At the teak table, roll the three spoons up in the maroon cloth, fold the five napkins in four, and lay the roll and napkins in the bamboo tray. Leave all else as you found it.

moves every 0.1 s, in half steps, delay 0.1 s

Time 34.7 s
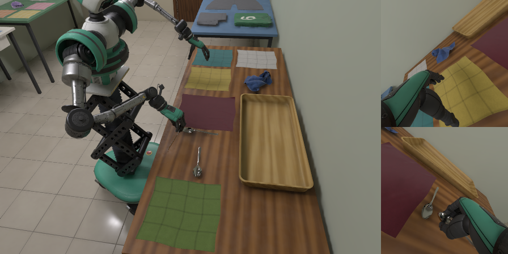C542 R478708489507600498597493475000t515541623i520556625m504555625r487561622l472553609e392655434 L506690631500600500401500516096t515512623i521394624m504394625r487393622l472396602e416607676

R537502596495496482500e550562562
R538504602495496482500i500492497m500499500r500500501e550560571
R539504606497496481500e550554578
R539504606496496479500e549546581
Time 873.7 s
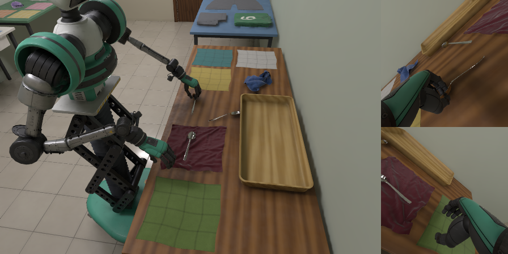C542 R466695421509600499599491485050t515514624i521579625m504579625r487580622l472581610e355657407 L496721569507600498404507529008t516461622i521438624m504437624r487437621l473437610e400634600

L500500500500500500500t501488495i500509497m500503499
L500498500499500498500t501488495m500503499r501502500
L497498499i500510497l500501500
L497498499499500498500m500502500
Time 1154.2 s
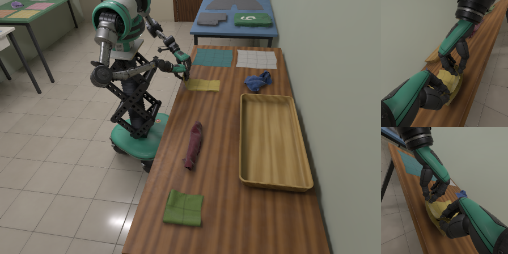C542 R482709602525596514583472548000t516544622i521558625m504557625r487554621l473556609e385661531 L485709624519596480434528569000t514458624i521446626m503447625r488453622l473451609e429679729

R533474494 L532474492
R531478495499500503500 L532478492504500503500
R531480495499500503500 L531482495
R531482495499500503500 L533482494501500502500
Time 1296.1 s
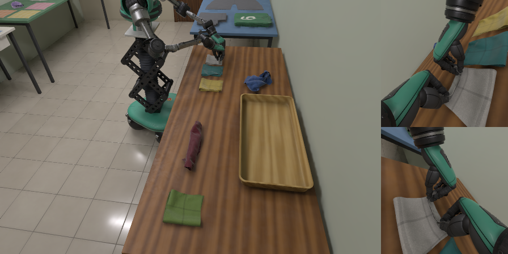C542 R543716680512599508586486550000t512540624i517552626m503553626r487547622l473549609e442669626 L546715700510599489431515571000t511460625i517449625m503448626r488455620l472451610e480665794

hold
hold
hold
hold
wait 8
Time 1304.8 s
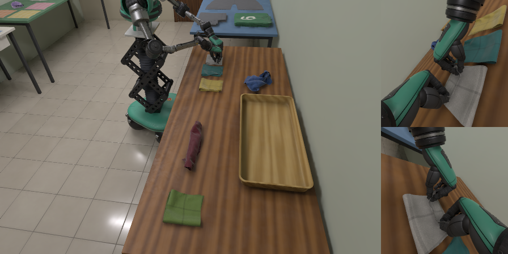C542 R539719680512599508586486550000t512540624i517552626m503553626r487547622l473549609e439670625 L542719700509599489431514571000t511460625i517450625m503448626r488455620l472451610e478666796

R495482496 L496484505
R492476497 L496478505
R491472496 L493472504
R489472497 L491470505
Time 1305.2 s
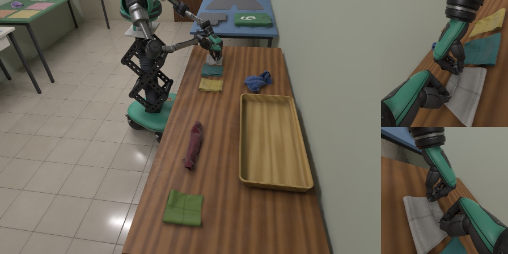C542 R538716681512599508586486550000t512540624i517552626m503553626r487547622l473549609e438669624 L541715701509599489431514571000t511460625i517450625m503448626r488455620l472451610e478665797

R489472497 L488472504
R487474498 L489476506
R486476498 L487478505
R483480498 L485480506502500499500
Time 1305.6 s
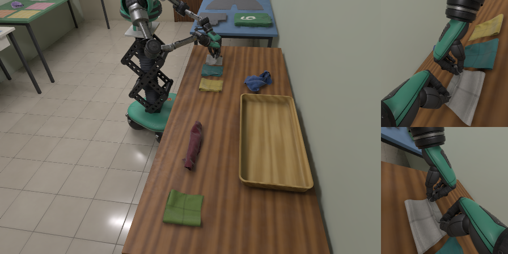C542 R535710681512599508586486550000t512540624i517552626m503553626r487547622l473549609e437668623 L538710701509599489431514571000t511460625i517450625m503448626r488455620l472451610e478665799

R478480498 L480480506
R475480500 L476480506
R473480500 L472482508
R472482499 L472484508
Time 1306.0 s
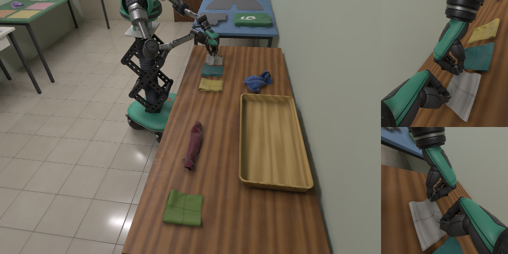C542 R531706682512599508586486550000t512540624i517552626m503553626r487547622l473549609e435667620 L534706702510599490431514571000t511460625i517450625m503448626r488455620l472451610e478664801

R474486498 L476484506
R477488499 L479486507
R483490498 L485490506
R489492497 L489494506
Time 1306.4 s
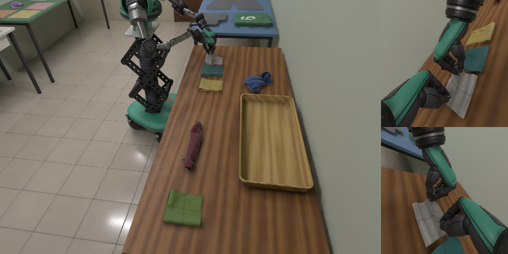C542 R526704682512599508586486550000t512540624i517552626m503553626r487547622l473549609e431667618 L529703702510599489431514571000t510460625i517450625m503448626r488455620l472451610e476665804

hold
hold
R500500496
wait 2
R502502495 L502502504
R503506494 L504506503
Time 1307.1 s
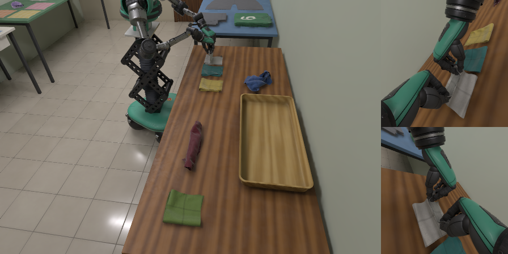C542 R525703682512599508586486550000t512540624i517552626m503553626r487547622l473549609e431666618 L528703702509599490431514571000t510460625i517450625m503448626r488455620l472451610e476665804

R506512495 L507512501
R508516494 L510516502
R511518494 L510518502
R511518494 L511520503
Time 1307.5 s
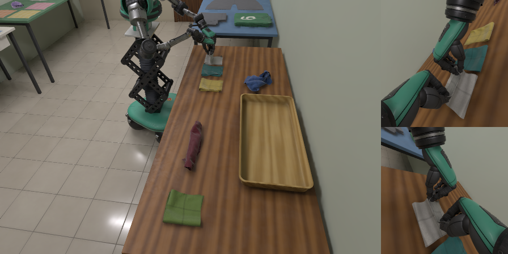C542 R526705682512599508586486550000t512540624i517552626m503553626r487547622l473549609e431667618 L529705702509599490431514571000t510460625i517450625m503448626r488455620l472451610e476665804

R511520494 L513520502
R511520494 L513520502
R512518494 L512518501
R511514494 L512516501
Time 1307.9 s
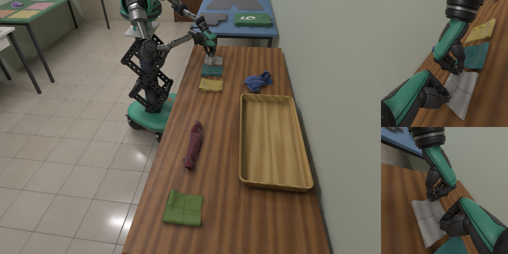C542 R528709682512599508586486550000t512540624i517552626m503553626r487547622l473549609e432668620 L531709702509599490431514571000t511460625i517450625m503448626r488455620l472451610e475666803

R511514494 L513514500
R512514494 L513514500
R514514493 L512514501
R512512494 L513514502
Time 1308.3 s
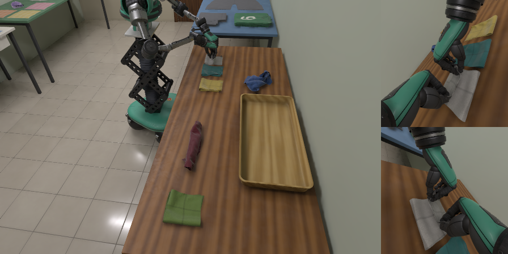C542 R530712682512599508586486550000t512540624i517552626m503553626r487547622l473549609e433669621 L533712702509599490431514571000t511460625i517450625m503448626r488455620l472451610e476666801

R512512494 L514512502
R512512494 L514512502
R514512493 L513512500
R515512494 L516514501
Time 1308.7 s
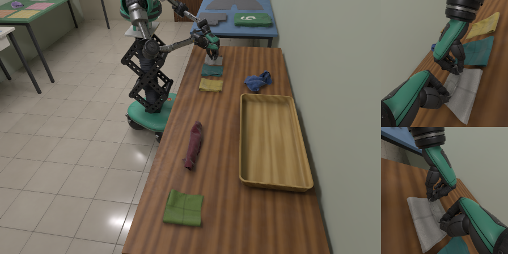C542 R533715681512599508586486550000t512540624i517552626m503553626r487547622l473549609e434669622 L536714701509599490431514571000t511460625i517450625m503448626r488455620l472451610e476666800

R517512493 L516512501
R517512493 L517512502
R517510493 L516510501
R514510493 L516510501
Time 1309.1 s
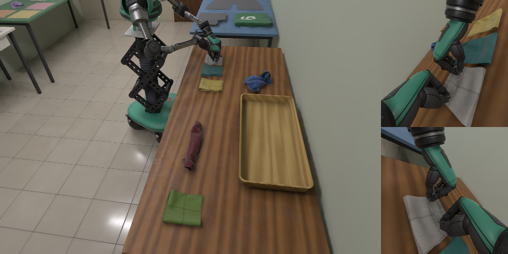C542 R536717681512599508586486550000t512540624i517552626m503553626r487547622l473549609e437670624 L539717701509599490431514571000t511460625i517450625m503448626r488455620l472451610e477667798

R511508494 L513508500
R508506494 L510506502
R504502495
hold
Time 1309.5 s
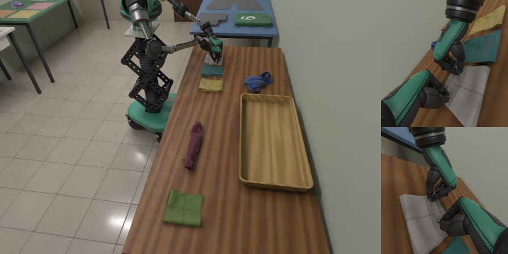C542 R538719680512599508586486550000t512540624i517552626m503553626r487547622l473549609e438670625 L541719701509599490431514571000t511460625i517450625m503448626r488455620l472451610e478666796

hold
R504500495 L504500503
R506500495 L508502503
R512502494498500501500 L513502500
R514502493 L515502499503500501500
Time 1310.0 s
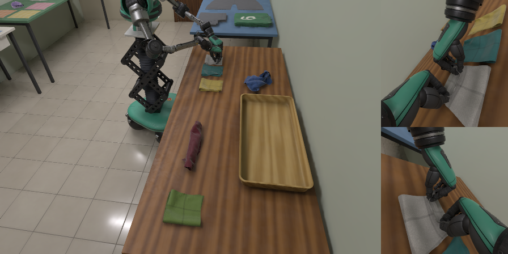C542 R539719680512599508586486550000t512540624i517552626m503553626r487547622l473549609e439670626 L542719701509599490431514571000t511460625i517450625m503448626r488455620l472451610e478666796

R517502493 L518502500
R515500494496502502500t506525490 L516502501503500501500r500499500
R515500494t505518493i503488495m501496497r500502500l500502500 L514502502501498502500t506480492i503510496m501506496r499497501l500498500
R512500494t504509497i504495498m501498498r500504500l500505500 L513500502t505490497i503504499m501503498r499495501l500496500
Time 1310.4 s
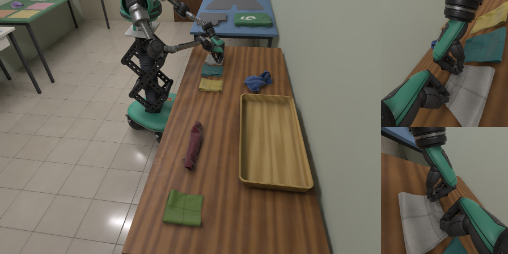C542 R542720680511599507586487549000t512540624i517552626m503553626r487547622l473549609e441670627 L545719700509599491431513572000t511460625i517450625m503448626r488455620l472451610e479666794

R510500493498500501500t503495500i502506500m500506500r500512500l499513501 L512500501503500501500t504503499i502491501m501494499r500492500l500490500
R509498495t502499500i501501499m500501500r500506500l500505500 L511498499t503499499i500496500m501499499r500494501l500495500e512490496
R510498497499500503500t501492500i500506498m500507500r500508500l500506500 L509498500t503505499i500489500m501493499r500491501l499493500
R508498498t500497500i501503499m500502500r500502500 L510498502501500502500t502502500i501491500m500499500r499497501l500499500
